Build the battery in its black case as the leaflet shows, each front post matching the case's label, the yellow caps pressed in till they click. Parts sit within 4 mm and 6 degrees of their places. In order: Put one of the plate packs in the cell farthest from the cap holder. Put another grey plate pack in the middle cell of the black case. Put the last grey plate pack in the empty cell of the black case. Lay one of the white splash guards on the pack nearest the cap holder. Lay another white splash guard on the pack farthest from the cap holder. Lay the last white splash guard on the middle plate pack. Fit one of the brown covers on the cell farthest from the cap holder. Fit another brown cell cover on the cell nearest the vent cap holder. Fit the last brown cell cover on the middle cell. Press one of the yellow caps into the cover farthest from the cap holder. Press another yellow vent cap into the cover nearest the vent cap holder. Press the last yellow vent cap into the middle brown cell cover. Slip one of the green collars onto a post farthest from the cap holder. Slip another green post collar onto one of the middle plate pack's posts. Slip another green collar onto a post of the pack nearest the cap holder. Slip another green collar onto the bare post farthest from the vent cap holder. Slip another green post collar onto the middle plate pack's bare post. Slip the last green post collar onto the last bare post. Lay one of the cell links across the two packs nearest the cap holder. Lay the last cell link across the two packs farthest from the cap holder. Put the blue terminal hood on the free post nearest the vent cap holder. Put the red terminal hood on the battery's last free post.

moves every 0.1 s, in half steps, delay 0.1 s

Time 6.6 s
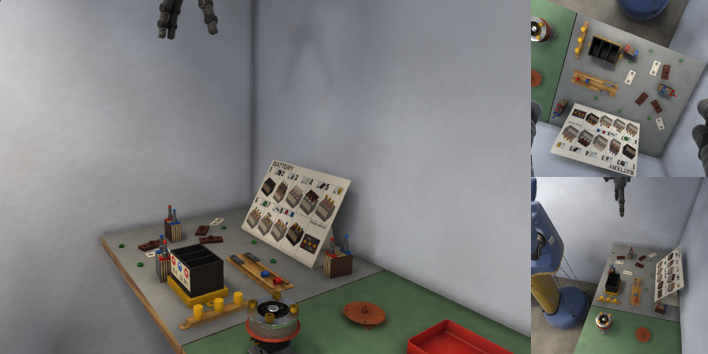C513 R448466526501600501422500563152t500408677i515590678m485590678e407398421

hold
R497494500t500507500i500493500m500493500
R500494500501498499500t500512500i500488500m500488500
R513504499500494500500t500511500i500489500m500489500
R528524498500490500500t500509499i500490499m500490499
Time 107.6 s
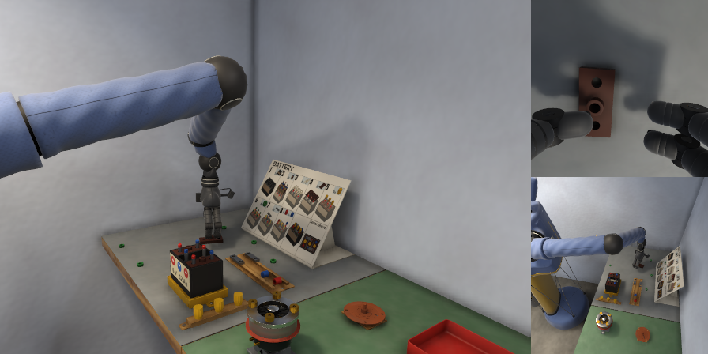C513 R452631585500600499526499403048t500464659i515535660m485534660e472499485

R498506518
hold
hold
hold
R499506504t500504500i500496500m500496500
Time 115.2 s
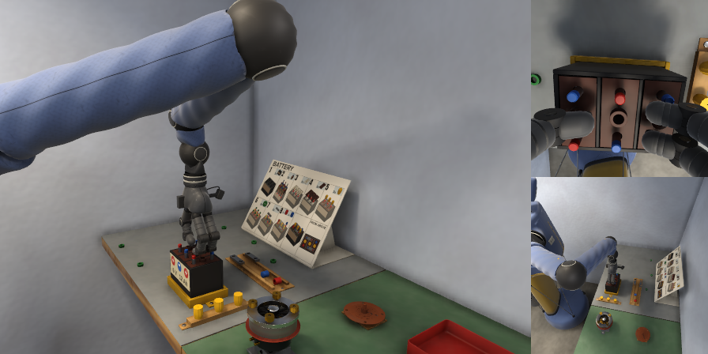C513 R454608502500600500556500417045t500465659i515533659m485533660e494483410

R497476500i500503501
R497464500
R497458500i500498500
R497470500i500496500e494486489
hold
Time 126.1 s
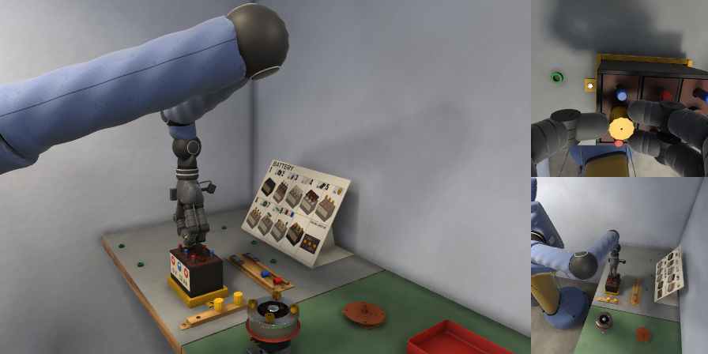C513 R447607511501600494556494417018t500478658i515518660m485520661e492483427

R506468492500502500500
R523462475501508499500i500503500m500502500
R544468457503512500500
R569482436503518500500e516514390
R584500420504522499500e514528374
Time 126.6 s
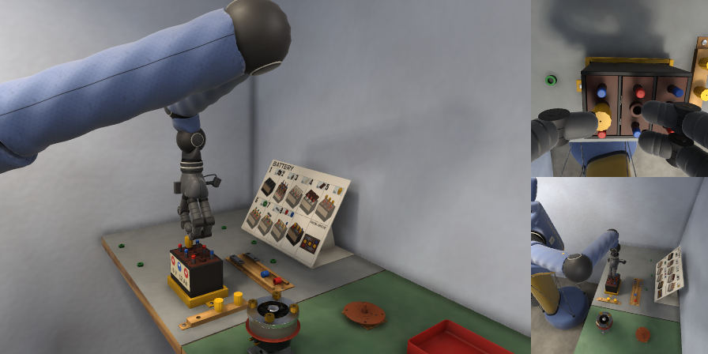C513 R453601507501600495552495415038t500469659i515529660m485529660e493481416

R592520416504524499500e514546371
R587538421504524499500e513558381
R577560430503522500500e510562404
R564574440501518499500e508562422
R546576455501514499500e506556446
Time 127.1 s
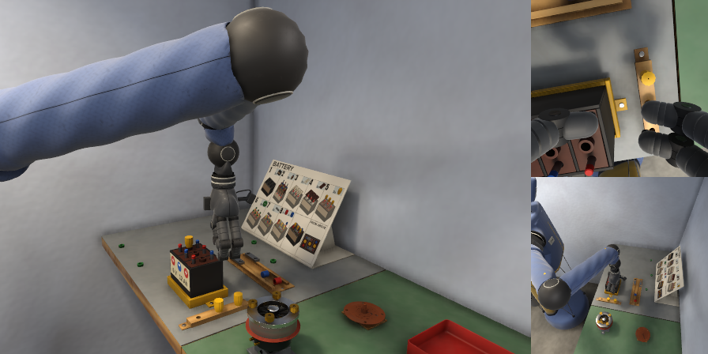C513 R476608487499600499534499406038t500469659i515529660m485529660e496492386

R530568471503508497500e505544468
R514548486
R503526494500502497500
R496508499
hold
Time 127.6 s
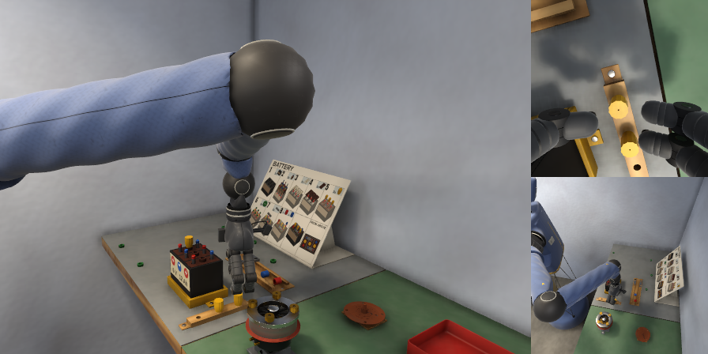C513 R484623480500600500527500404038t500469659i515529660m485529660e497502379

hold
hold
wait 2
R497496503
hold
hold
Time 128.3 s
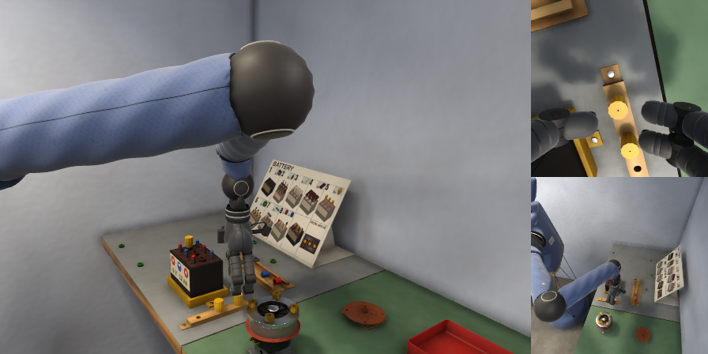C513 R484624480500600500527500404038t500469659i515529660m485529660e497502379

hold
R499508501t500507500i500495500m500495500
R499520504
R499528504i500495500m500495500
R497530503t500503500i500495500m500495500
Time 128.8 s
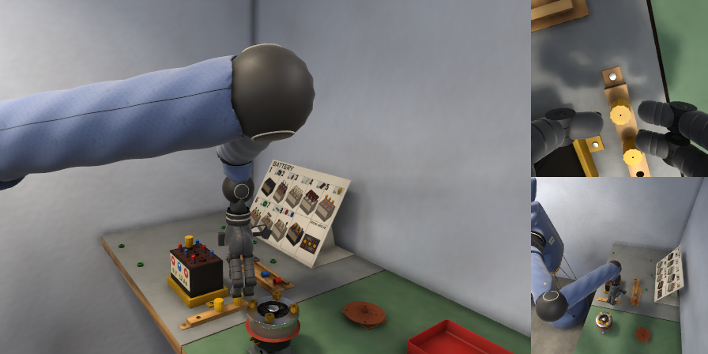C513 R484628481500600500527500404027t500475659i515524660m485525660e498503381

R497526500i500495500m500495500
R497518500t500502500i500495500m500495500
R497508500t500503500i500495500m500495500
Rt500504500i500495500m500495500
Rt500504500i500495500m500495500
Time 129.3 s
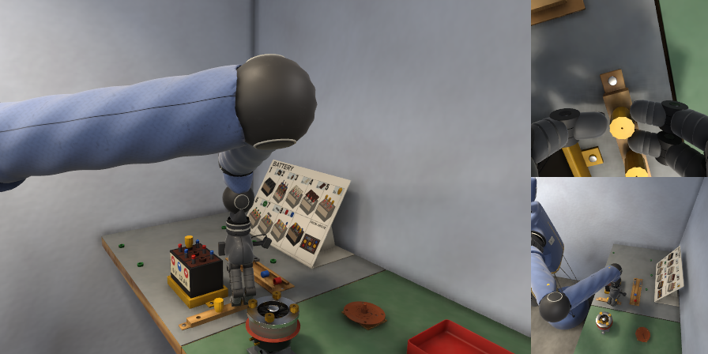C513 R484632481500600500526500404018t500478659i515518660m485518660e498505382

Rt500504499i500495500m500495500
Rt500499499i500495500m500500499
Rt500502498i500499499m500498498
Rt500505497i500498498m500496498
Rm500496498
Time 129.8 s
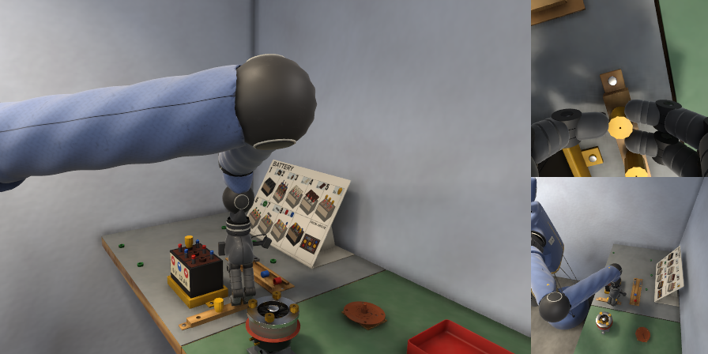C513 R484632481500600500526500404013t500479659i515514660m485516660e498505382

hold
R497492500t500505498i500496498m500495498
R497486500
R497478500m500494498
R497474500
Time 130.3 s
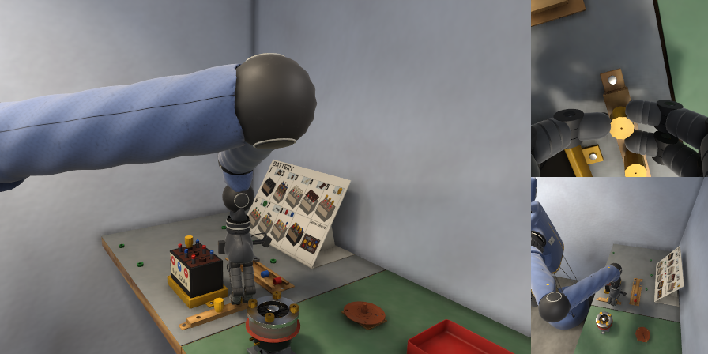C513 R484631481500600500527500404012t500481658i515515660m485516660e498505382

R497472500e497490494
R497480500e497490497
hold
hold
hold
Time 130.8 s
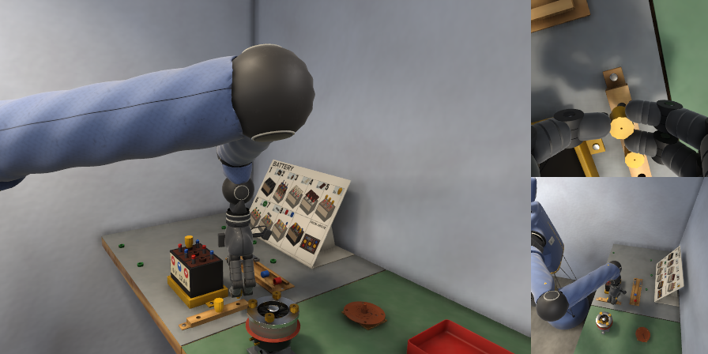C513 R484627481500600500527500404012t500481658i515515660m485516660e497503381

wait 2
R496488499
R493476501500498500500
R483450508500494500500
R469428517497490500500
R447410529496480501500e494450534
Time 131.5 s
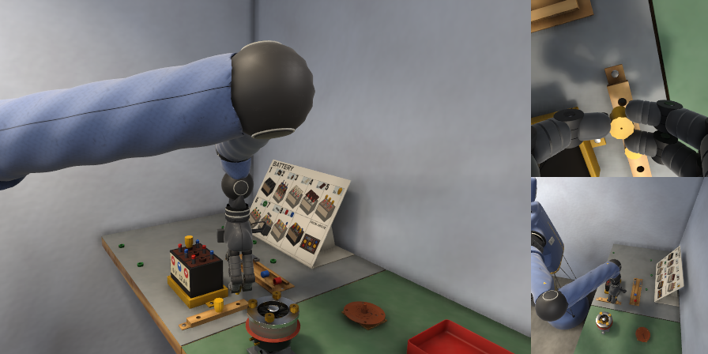C513 R483622481500600500528500404012t500481658i515515660m485516660e497501380

R426412539494472503500t500506498i500495498m500493497e492440555
R415430544493468501500t500506497i500494497m500493496e493444571
R415454544493468501500t500507497m500492496e493456579
R433478534494476503500e496476565
R457494519496484504500i500494497e498490541
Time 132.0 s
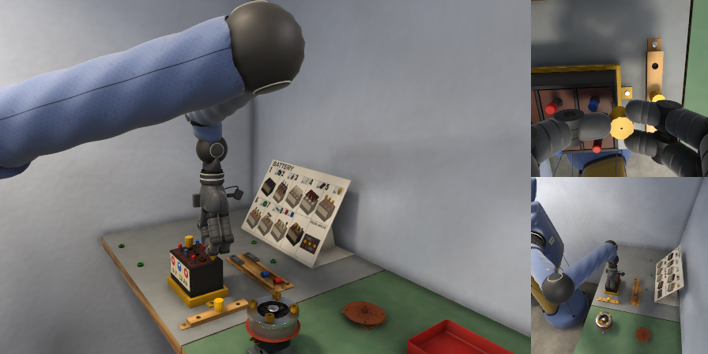C513 R465604491501600496550496413011t500481658i515514660m485516660e495487396

R480500508
hold
R496498499501500501500
hold
hold
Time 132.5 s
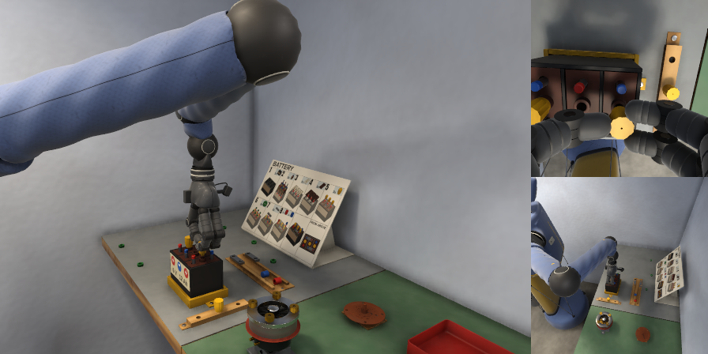C513 R459603493499600494556496417011t500481658i515514660m485515660e494485401

R497500503
R499504501
R497508500
R497508500
R497508500
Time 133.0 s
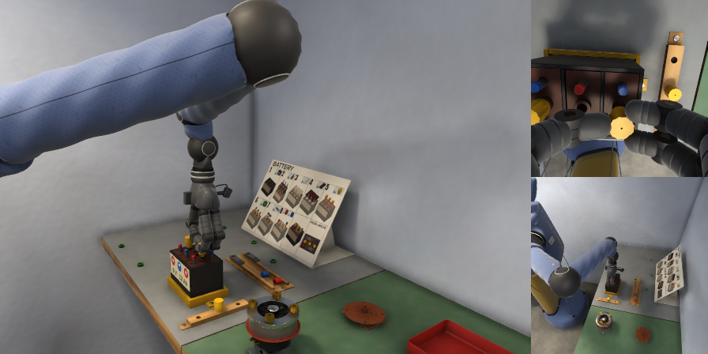C513 R459605494499600494556496417011t500481658i515514660m485515660e495486402

R497508500
hold
Rt500506498
hold
hold
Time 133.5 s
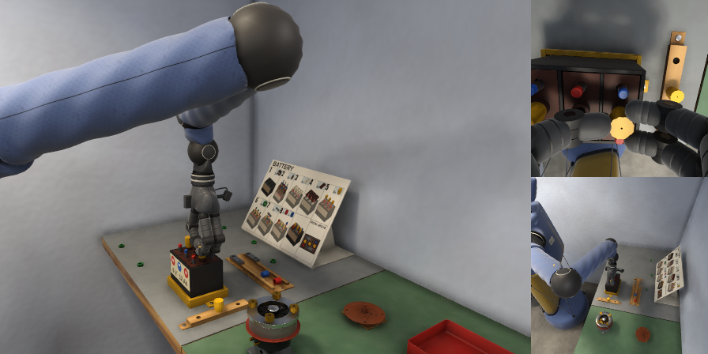C513 R459607494499600494556496417011t500481658i515514660m485516660e495487402

hold
hold
R497498497
hold
hold
hold
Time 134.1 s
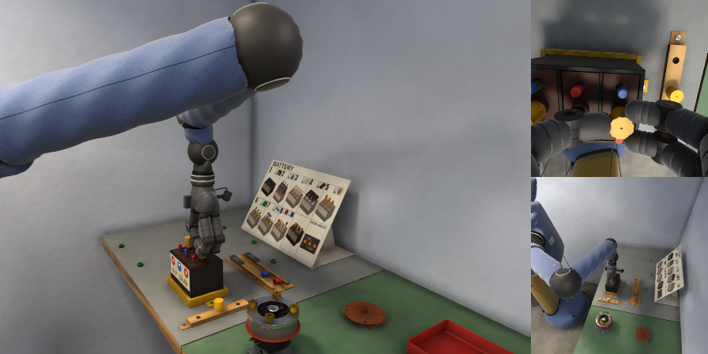C513 R459607493499600494556496417011t500481658i515514660m485515660e495487402

R497500500t500511495i500489494m500488493
R497502500t500518491i500484491m500482490
R497508500t500519490i500483490m500481489
R497514500t500519489m500481488
R497518500i500482490
R496524499t500520487i500483491m500482490
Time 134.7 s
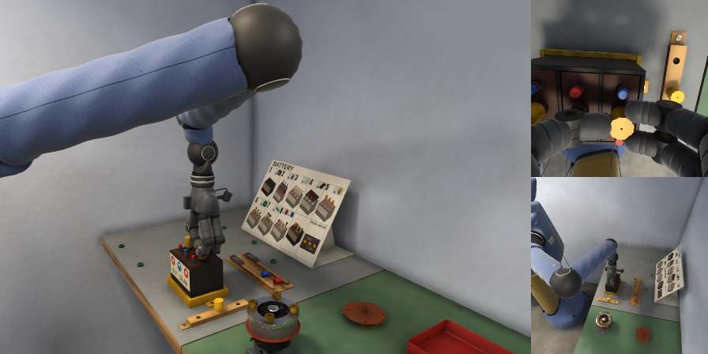C513 R459607493499600494556496417011t500482658i515514659m485515660e495487402

R496528499
R496530499
hold
hold
R497514497
R497500497e499498493
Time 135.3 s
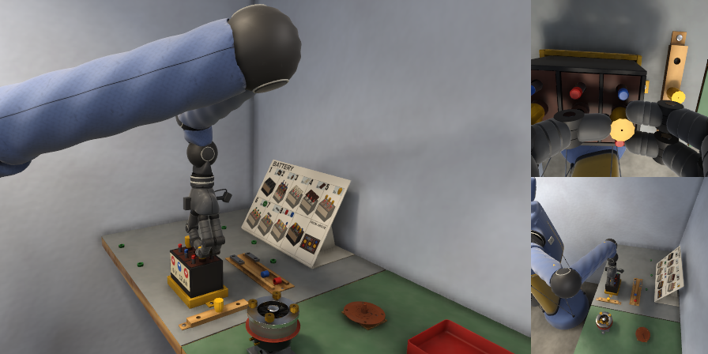C513 R459608493499600494556496417011t500482656i515515658m485516659e495488403

R496492499
R496484499
hold
Rt500517490i500485492m500484491
R494494500t500515491i500486493m500485492
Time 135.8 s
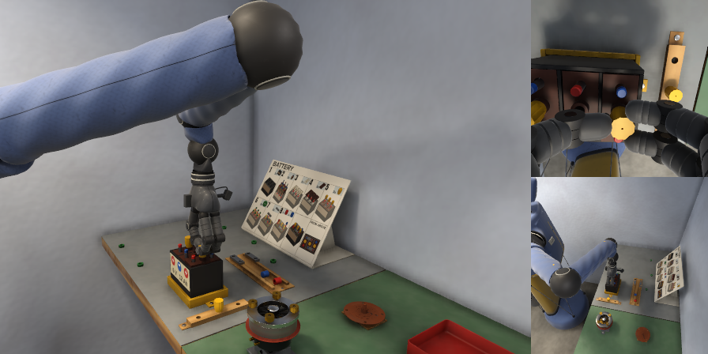C513 R459606493499600494556496417010t500482658i515514660m485515660e495486402

Rt500517490i500485492m500484491
Rt500519489i500483491m500482490
R497498500t500515491i500487493m500486492
R497504500t500505497i500495498m500495498
R497512500t500499500i500501500m500501500
Rt500497500i500502500m500502500
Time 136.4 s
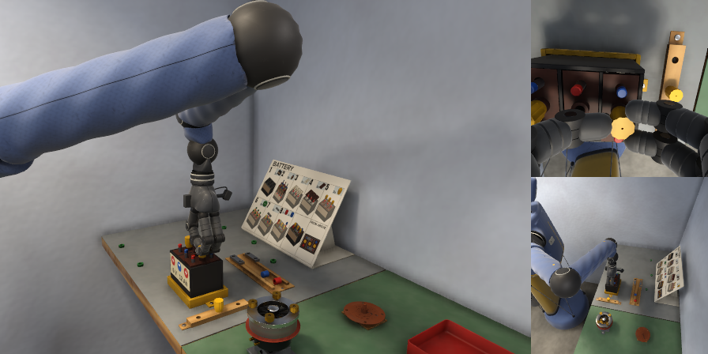C513 R459606493499600494556496417011t500482658i515514660m485516661e495486402

Rt500496500i500504500m500504500
Rt500496500i500505500m500505500
R497498500t500488500i500514500m500513499
R499484499500502500500t500490501i500512500m500511499
R500470494501508499500t500494500m500507499
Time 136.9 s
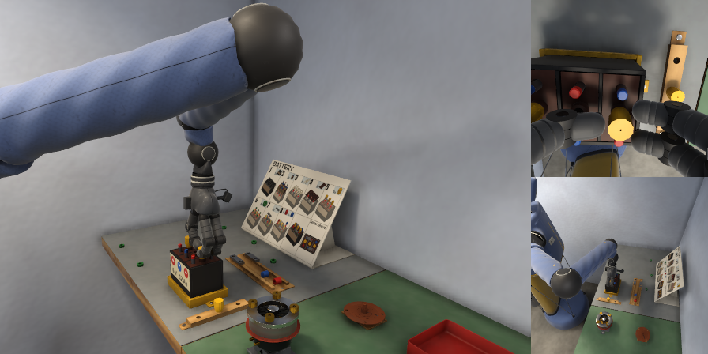C513 R459607493499600494556496417029t500473658i515524660m485525660e495487402

R507464482500522497500t500499500i500503500m500502500
R516466468501538496500
R526482452503560497500e500516422
R533504440504574496500e500532411
R533538440504576496500e502548417
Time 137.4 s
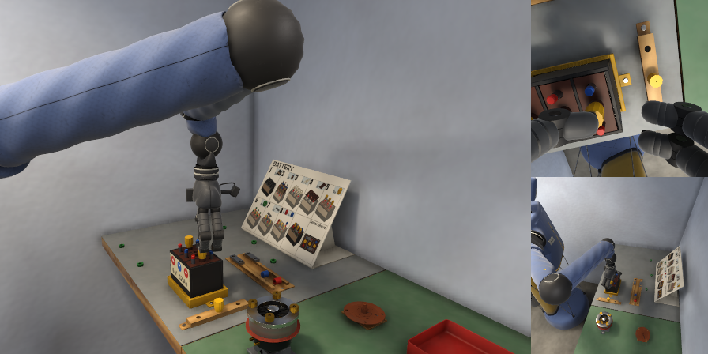C513 R464601485499600497525497403037t500469658i515529660m485529660e495487391

R530566445503568497500
R526582455501558499500
R520582463503546497500
R512562475501532496500
R504538484500518497500
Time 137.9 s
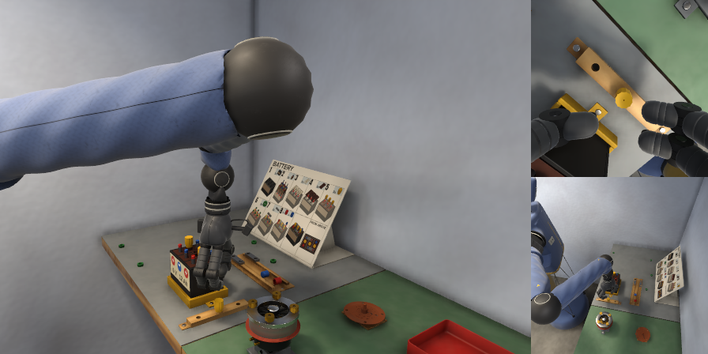C513 R472619473500600500472500404037t500469658i515529660m485529660e496501374

R500514494500508500500
hold
R497496500501500499500
hold
hold
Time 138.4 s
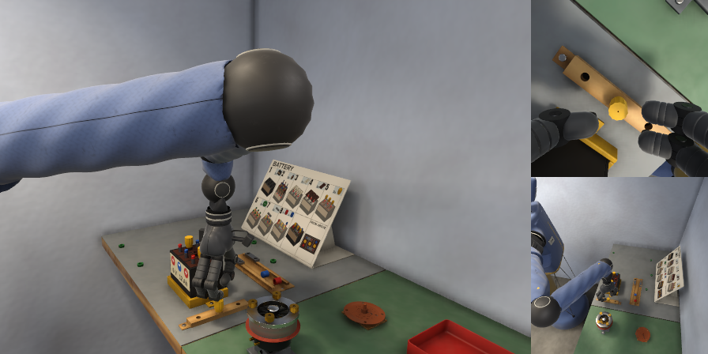C513 R473623472500600500466500406037t500469658i515529660m485529660e496505372

R497508503t500505500i500496500m500496500
R497518506t500506500i500495500m500495500e503506509
R497528506i500495500m500495500e504506510
R499530504i500495500m500495500
R497526500t500502500i500495500m500495500
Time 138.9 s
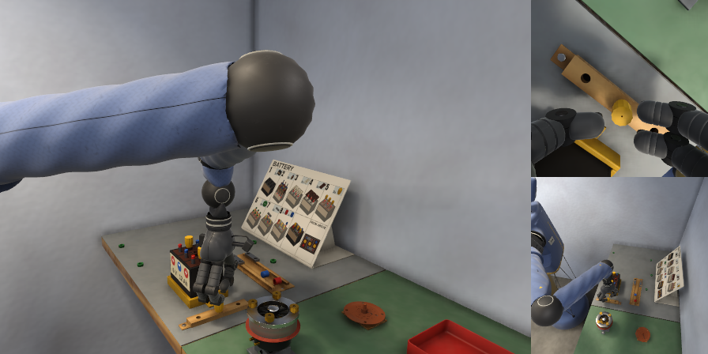C513 R473628473500600500466500406026t500475658i515524660m485524660e497505375

R497516500i500495500m500495500
R497506500t500503500i500495500m500495500
Rt500503500i500495500m500495500
R497498500t500504500i500495500m500495500
Rt500504500i500495500m500495500
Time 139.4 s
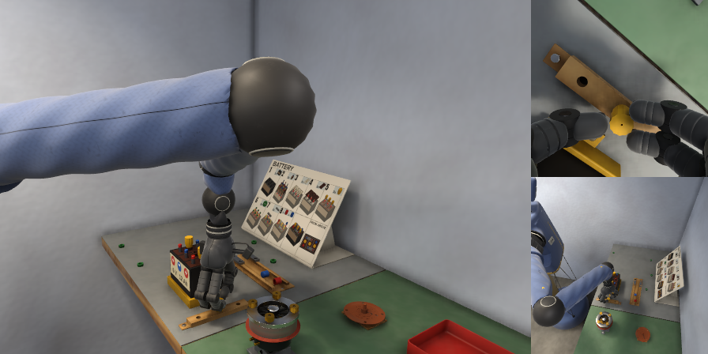C513 R473631473500600500466500406016t500478658i515517660m485517660e497507376

Rt500504500i500495500m500495500
Rt500500499i500499500m500499500
Rt500503498i500497498m500498498
Rt500505497i500495497m500496497
R497496500t500504498i500496498m500497498
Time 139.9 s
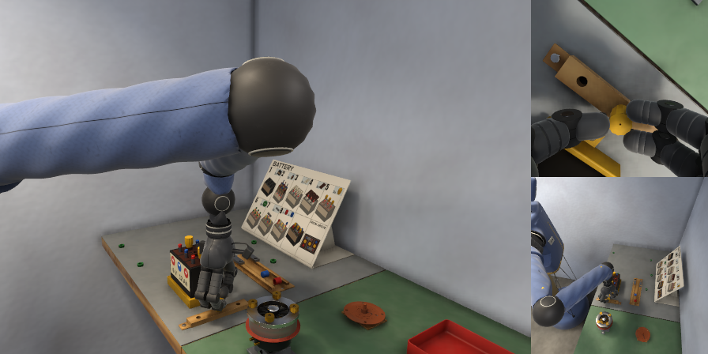C513 R473631473500600500466501406013t500480658i515515660m485515660e497507375

R497494500t500505498i500495498m500495498
R497486500
R497480500
R497472500
R497472500i500495497
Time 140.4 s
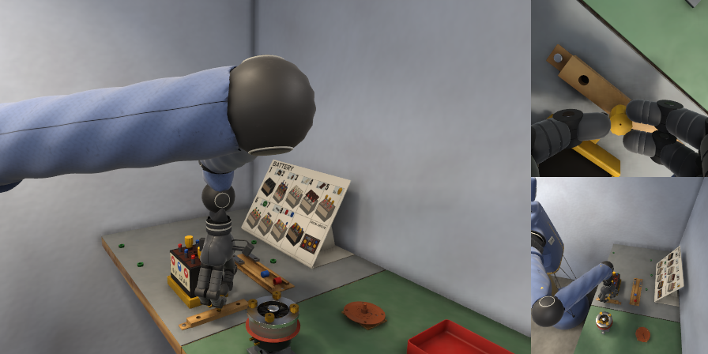C513 R473629473500600501466501406012t500480658i515515661m485514660e497506375

R497480500
hold
hold
hold
R494484506
R490466513500502500500
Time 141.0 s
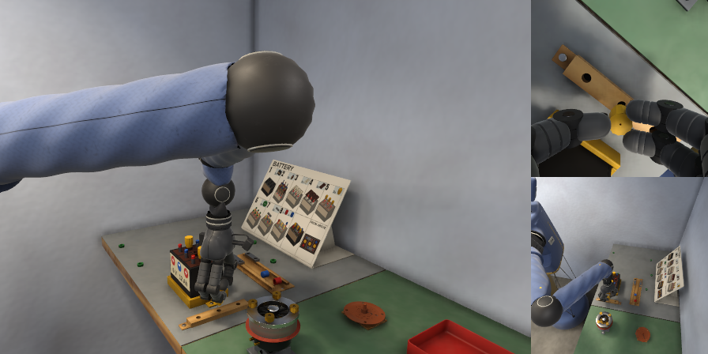C513 R473626473500600501466501406012t500481658i515515660m485514660e497505374

R480434525500506500500e496466518
R471408539497508500500e495446532
R464390552497510500500i500494497e494436545
R460386559497512500500t500505498m500495497e491434554
R451400570497514500500t500506498i500493496m500494497e491434573
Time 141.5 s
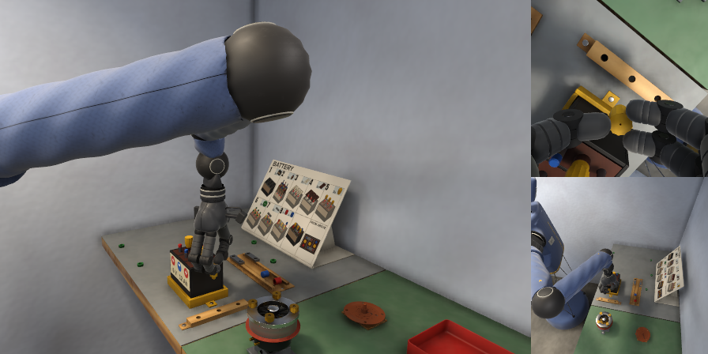C513 R467605482500600500460500408012t500481658i515515660m485514660e495491384

R444424580497514500500e490438588
R445464578497514500500e485436596
R454500567500512500500e483450583
R470528541500508500500
R486542517
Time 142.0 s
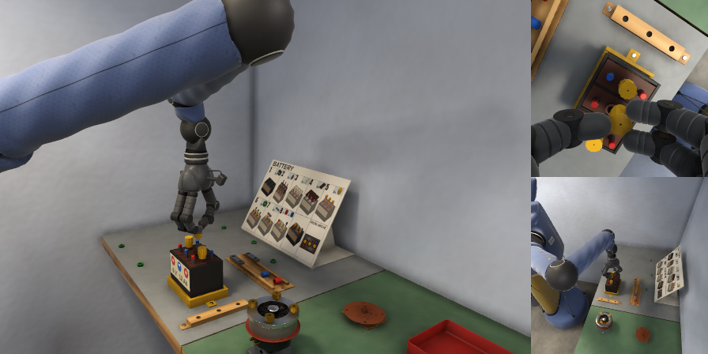C513 R455594499501600498451499413011t500481658i515515660m485514660e491477404

R496540501501502501500
R499526499t500504499i500494497m500496498
R496510499
hold
R496498501
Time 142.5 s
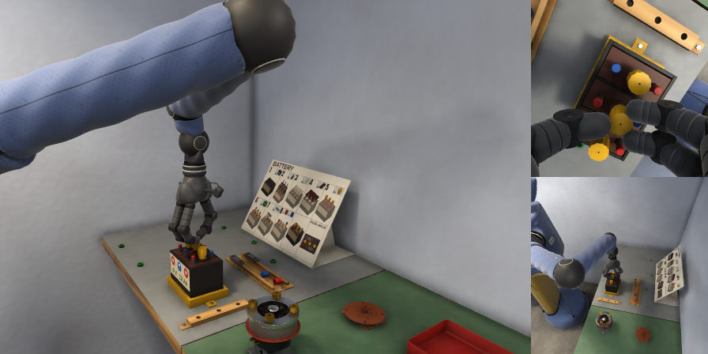C513 R454602501500600498449498414012t500481658i515515661m485514660e493480409

hold
hold
hold
hold
hold
hold
